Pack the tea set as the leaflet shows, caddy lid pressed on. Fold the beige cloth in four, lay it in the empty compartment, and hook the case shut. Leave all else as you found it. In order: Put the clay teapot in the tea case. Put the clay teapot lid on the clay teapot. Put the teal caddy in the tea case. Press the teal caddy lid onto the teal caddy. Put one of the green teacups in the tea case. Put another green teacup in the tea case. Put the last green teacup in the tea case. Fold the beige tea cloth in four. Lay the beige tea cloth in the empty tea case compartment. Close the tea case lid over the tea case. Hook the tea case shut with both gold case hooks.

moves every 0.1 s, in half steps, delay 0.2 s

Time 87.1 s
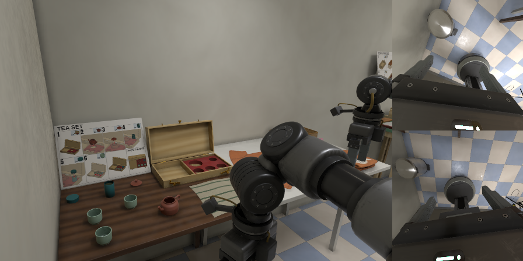C517 R614575409500600500574500568110e686519383 L524606341500600500574500567110e555539287

hold
B502500500
B508500501
B517500502
B526500504
B534500505
B541500506
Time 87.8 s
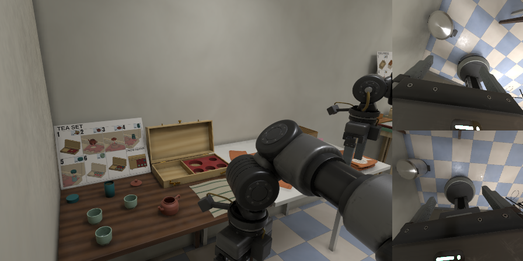C517 R611575412500600500573500568110e684519386 L521605343500600500574500568110e553539289

B548500507
B555501508
B561501509
B565501508
B569501508
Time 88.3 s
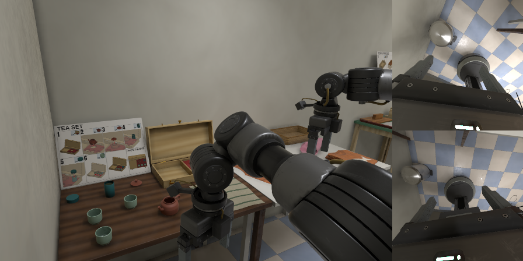C517 R592575428500600500571500570110e667519402 L504606357500600500572500570110e538539302

B571501509
B574501510
B574501510
B574501510
B572500509
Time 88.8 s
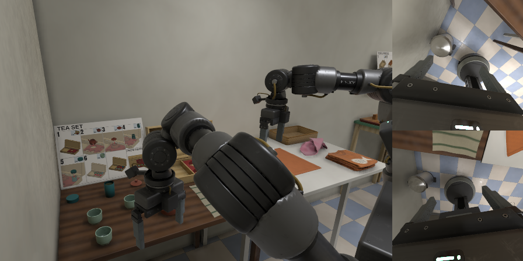C517 R563575452500600500569500572110e639519428 L477606378500600500569500572110e514539323

B570500509
B567501510
B563501510
B557500507
B552500505
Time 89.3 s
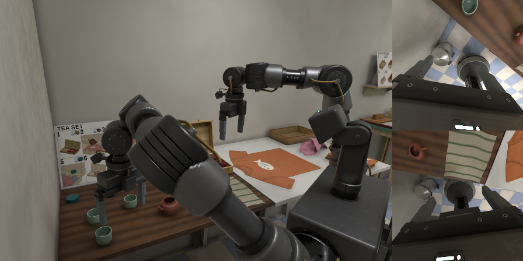C517 R532575474500600500566500575110e609519453 L449606397500600500566500575110e488539344

B545500507
B538500506
B529500505
B521500504
B513500502
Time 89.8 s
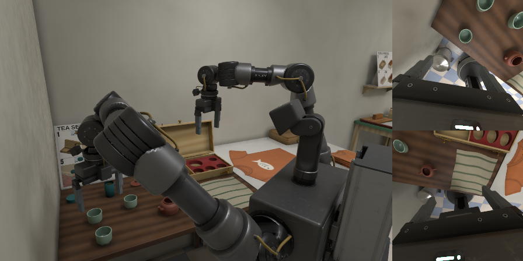C517 R512575489500600500565500576110e588519470 L431606410500600500565500576110e469539358

B505500499
B500500493
B499500483
B500500470
R501502504 L501500506 B500500458
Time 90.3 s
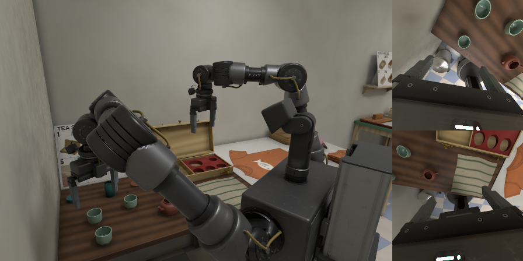C517 R510575491500600500565500576110e584519474 L427606413500600500566500575110e465539362

B500500448
R505500503 B500500440
L502498500 B500500433
L500500502 B500500427
B500500423
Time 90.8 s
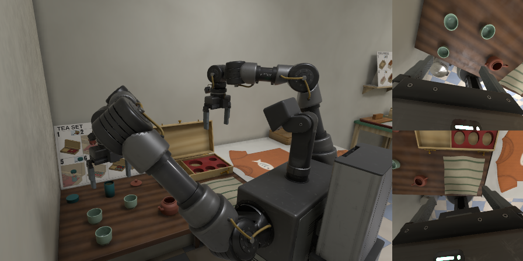C517 R526575504500600500578500563110e595519473 L431606441500600500578500563110e460539382

B500500418
B500500417
B500500419
B500500422
B500500425
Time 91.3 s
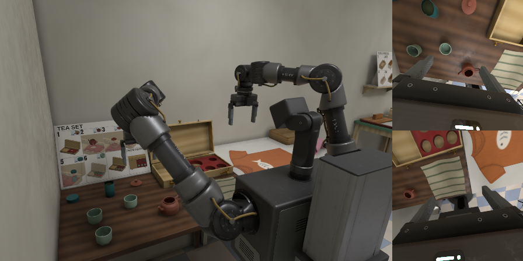C517 R557575516500600500592500538110e613519468 L448606484500600500592500538110e458539418

B500500431
B500500437
B500500447
B500500457
L497500496 B500500468
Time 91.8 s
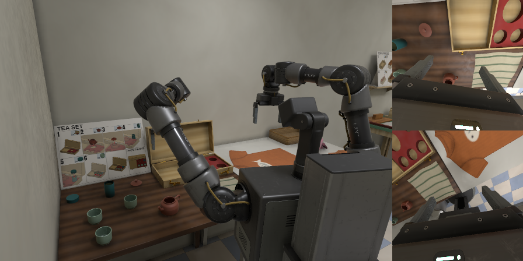C517 R585575520500600500599500514110e629519458 L472606515500600500599500514110e466539450

R496498499 B500500479
hold
L498498498
R498500500
hold
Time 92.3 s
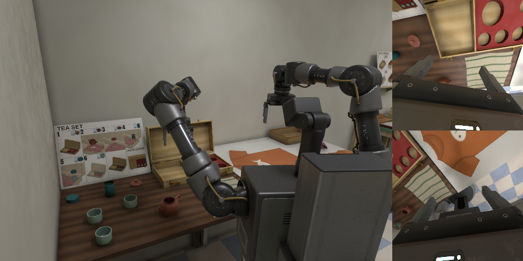C517 R595575519500600500600500505110e634519453 L482606524500600500600500505110e471539462

L500500500
hold
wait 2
R500496500 L500496500
R500490500e500490500 L500490500e500490500
R500482500e500480500 L502480500e500480500
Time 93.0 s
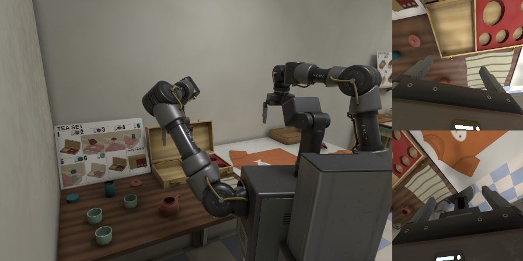C517 R594575519500600500600500506110e634519453 L481606524500600500600500505110e471539462

R502474498e502470500 L502472500e498472500
R502466498e500466500 L500466500e498466500
R500458500e500458500 L500460500e500460500
R500452500e498456500 L500452500e502454500
R500444500e498454498 L500444500e506450499
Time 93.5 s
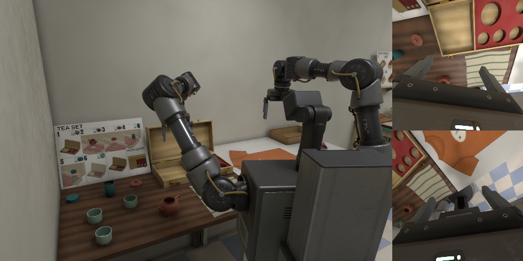C517 R594569519500600500600500506110e634514453 L481600524500600500600500505110e471534462

R500442500e498454498 L500442500e506448499
R500448500e498454498 L500446500e504450499
R500454500e500454500 L500452500e500454500
R500456500e500454500 L500456500e500454500
R502454500e500454500 L500456500e500454500
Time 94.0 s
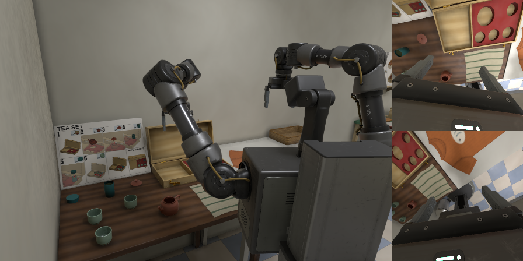C517 R594556519500600500600500506110e633503453 L481586524500600500600500505110e472522462

R502452500e500454500 L500454498e500454500
R500454500e500454500 L502454500e498456500
R500454500e500454500 L502454500e500454500
R500456500e500454500 L500456500e500454500
R500456500e500454500 L500456500e500454500
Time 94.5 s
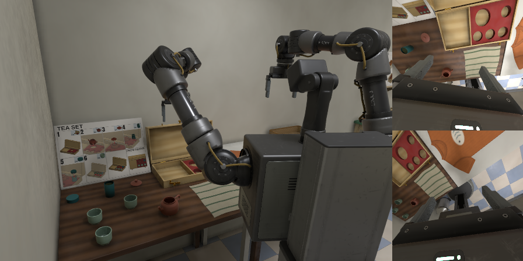C517 R594545519500600500600500506110e633492453 L481575524500600500600500505110e472511462

R500458500e500454500 L500456500e498456500
R500452500e500454500 L500452500e500454500
R502452500e500454500 L500452500e500454500
R502454498e500454500 L500454500e500454500
R500454498e500454500 L500454500e500454500
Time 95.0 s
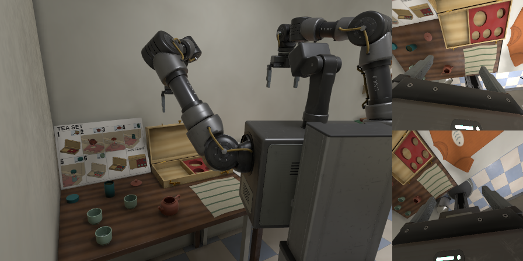C517 R594534519500600500600500506110e633481453 L481564524500600500600500505110e472500462

R500454500e500454500 L500454500e500454500
R500454500e500454500 L500454500e498454500
R500454500e500454500 L502454500e500454500
R500454500e500454500 L500454498e498454500
R500454500e500454500 L500454498e500454500
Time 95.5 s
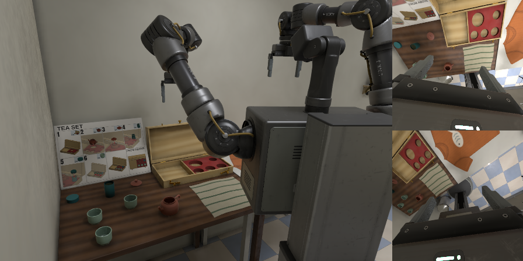C517 R594522519500600500600500506110e633470453 L481553524500600500600500505110e472489462

R500454500e500454500 L500454500e500454500
R500452500e500454500 L502452500e502452500
R502454500e500454500 L502452500e500454500
R502454500e500454500 L500454500e500454500
R500454500e500454500 L500454500e500454500
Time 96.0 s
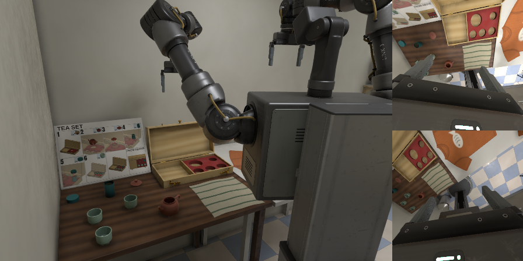C517 R594511519500600500600500506110e633458453 L481542524500600500600500505110e472477462

R500454500e500454500 L500454500e500454500
R500456500e500454500 L500454500e498454500
R500456498e500454500 L500456500e498454500
R500454498e500454500 L500456500e498454500
R500456500e500454500 L500456500e498456500
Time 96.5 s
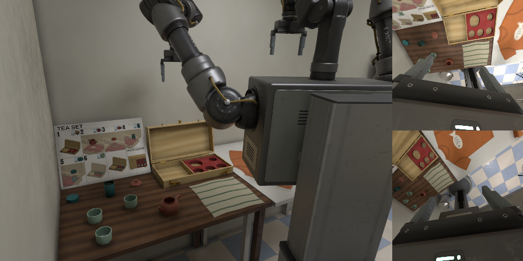C517 R594500519500600500600500506110e633447453 L481531524500600500600500505110e472466462

R502458500e502454502 L500458500e496456501
R502466500e504454501 L500466500e492460499
R500474500e504464501 L502474500e494468499
R500482500e500478500 L502482500e496480501
R500490500 L500490498
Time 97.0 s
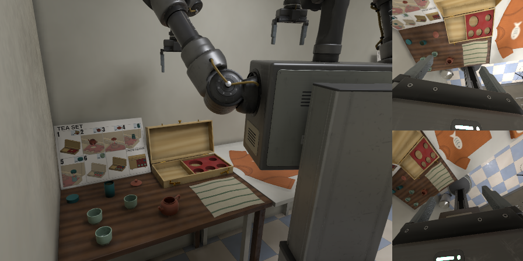C517 R594490519500600500600500506110e633436453 L481521524500600500600500505110e471456462

hold
hold
hold
L501512492502502500478e488500490
L499532482502506500500e469510480
L497564466504510499500e439528468
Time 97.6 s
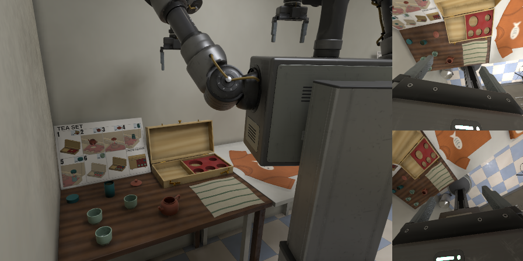C517 R594489519500600500600500506110e634433453 L481519524500600500600500505110e470453462

L495588452506514497500e418548463
L494602444508518497500e411560458
L493608440508518497500e414570462
L497608440508518497500e418578467
L499608439508518497500e421592473
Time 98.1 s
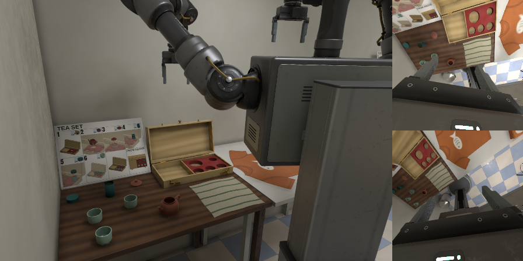C517 R594489519500600500600500506110e634433454 L480535515501600504600499496088e456461455

L498608442508518497500e428598476
L496610442508518497500
L496608442508518497500e446596474
L497608440506518497500e451598471
L497608438506518499500e455600466
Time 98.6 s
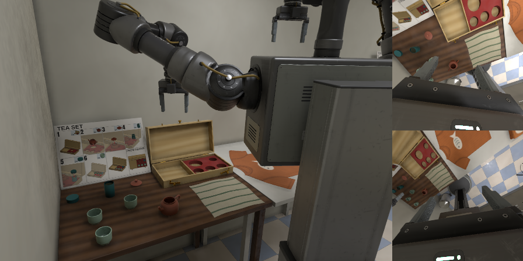C517 R594489519500600500600500506110e634433453 L479562501504599510598498481088e437483448

L497608440508518499500e462604461
L497608440508518497500e467608452
L498608442508518497500e474606447
L495610440508518497500e479598436
L495608440508518499500e485580427
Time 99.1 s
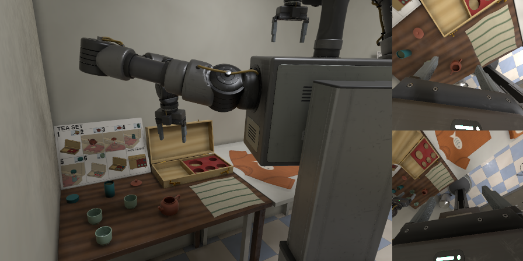C517 R594489519500600500600500506110e634433453 L478589487508599515594498466088e427507439

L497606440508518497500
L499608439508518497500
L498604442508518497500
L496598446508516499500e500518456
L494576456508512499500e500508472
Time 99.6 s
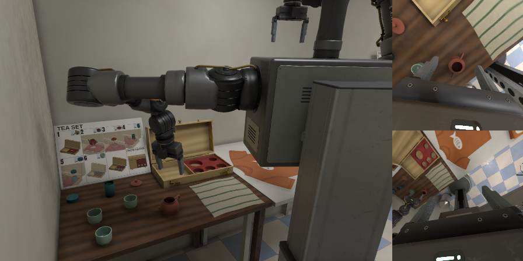C517 R594489519500600500600500506110e633433453 L478616472513597520588498452088e424526423

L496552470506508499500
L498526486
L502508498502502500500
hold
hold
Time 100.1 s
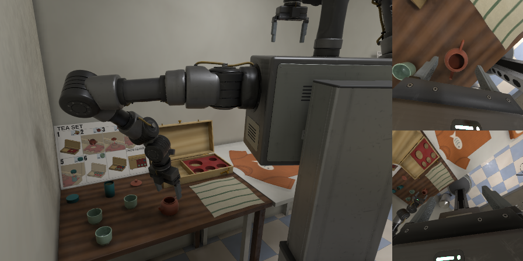C517 R594489519500600500600500506110e634433454 L476633463515596523583500444088e424528417

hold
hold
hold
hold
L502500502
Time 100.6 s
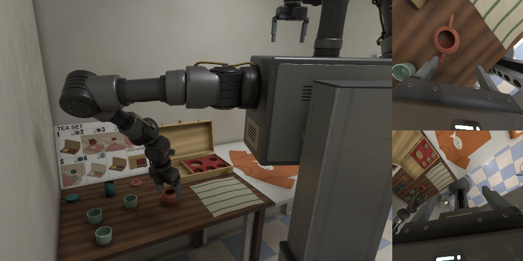C517 R594489519500600500600500506110e634433454 L477633463515596523583500444088e424528417

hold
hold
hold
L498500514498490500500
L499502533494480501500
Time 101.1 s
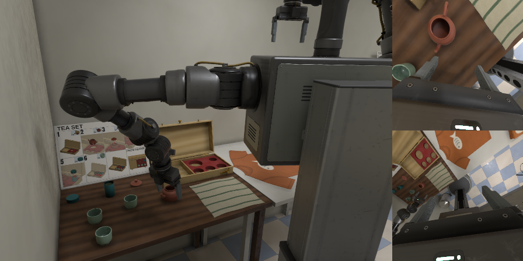C517 R594489519500600500600500506110e634433454 L477633463515596523583500444088e424528418

L497504551492470503500e503506574
L496506559488464504500e506512586
L499506561488460504500e513516589
L499506563488458504500
L497508563491458505500
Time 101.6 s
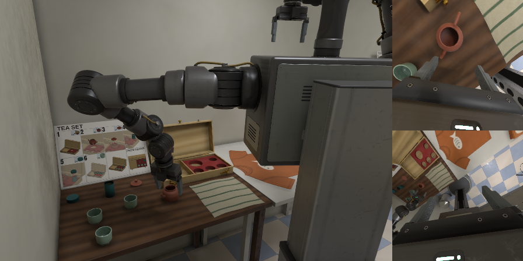C517 R594489519500600500600500506110e634433453 L476634471510597521591499459088e424530430

L496514559490462503500
L498538541492474503500
L499560520496486503500
L501562504
L500544500500498500460
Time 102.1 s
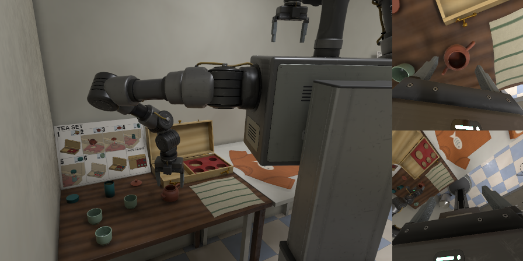C517 R594489519500600500600500506110e634433453 L476638485502599514599499490088e430532451

L500522500500500500460
L500508498500500500460
L500502500500500500460
L500500500500500500490
L500500500500500500490
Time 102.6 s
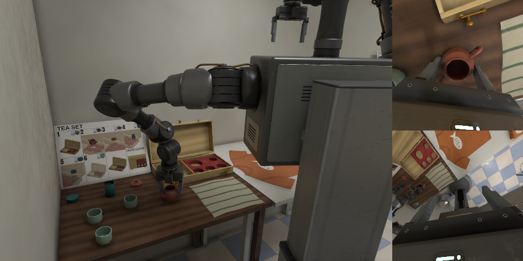C517 R594489519500600500600500506110e634433453 L476647486501599513600500492073e432538455

L500500500502500500490
hold
L500498500500500500500
L500488500
L500474500
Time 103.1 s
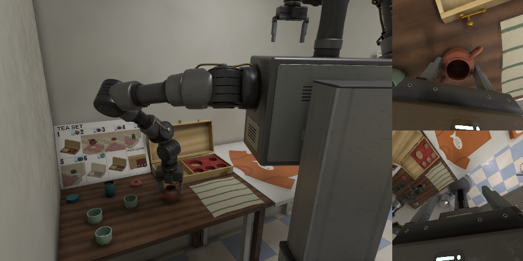C517 R594489519500600500600500506110e634433454 L476647486501599514600500492073e432538454

L500450500
L502434500
L502438500e490464489
L500456500
L500478500
